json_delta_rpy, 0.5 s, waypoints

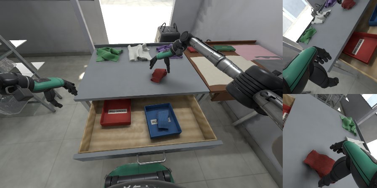R 667 -176 869, -1 1 -100, 46 89 0, 96, tips 15 -11 123, 21 105 124, 4 105 125, -13 106 122, -28 103 103. L 440 295 903, 0 0 -100, -87 50 0, 60, tips 15 -10 125, 21 -84 125, 4 -84 125, -12 -85 121, -28 -87 109. Base. Head -5 42. Camera 148 -7 1265, 63 -6 -77, -9 -100 1

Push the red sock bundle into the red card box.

{"right": {"position": {"x": 4.2, "y": -1.9, "z": -3.8}, "rotation": {"roll": -0.2, "pitch": -0.2, "yaw": -0.1}, "thumb": {"thumb_x": 0.1, "thumb_y": -0.4, "thumb_z": 0.4}, "index": {"index_x": -0.1, "index_y": 0.1, "index_z": 0.3}, "middle": {"middle_x": 0.0, "middle_y": 0.2, "middle_z": 0.0}, "ring": {"ring_x": 0.0, "ring_y": 0.2, "ring_z": -0.1}, "little": {"little_x": 0.0, "little_y": 0.2, "little_z": 0.0}}, "left": {"position": {"x": -0.2, "y": -0.2, "z": 0.2}, "thumb": {"thumb_x": 0.0, "thumb_y": 0.1, "thumb_z": 0.0}, "index": {"index_x": 0.0, "index_y": -0.2, "index_z": 0.0}, "middle": {"middle_x": 0.0, "middle_y": -0.1, "middle_z": 0.0}, "ring": {"ring_x": 0.0, "ring_y": 0.3, "ring_z": 0.0}, "little": {"little_x": 0.1, "little_y": 0.0, "little_z": 0.0}}, "base": {"forward": 0.1, "left": 0.0, "turn_left": 0.0}, "head": {"pan": -0.1, "tilt": 0.1}}
